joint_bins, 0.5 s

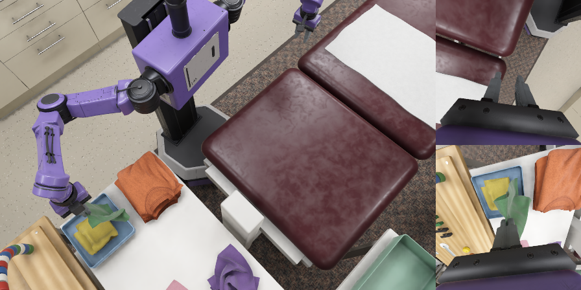R joints 89 137 113 108 -37 -130 30, 160 -649 1018, 10 -9 -99, 18 98 -7, 3. L joints 78 106 113 132 60 118 -103, 329 407 942, 0 0 -100, -100 0 0, 32. Torso joints 671. Base. Camera 654 -547 2024, -26 30 -92, 80 60 -4

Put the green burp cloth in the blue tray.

146 112 111 89 104 126 101 0 128 128 128 128 128 128 128 86 128 128 128 128
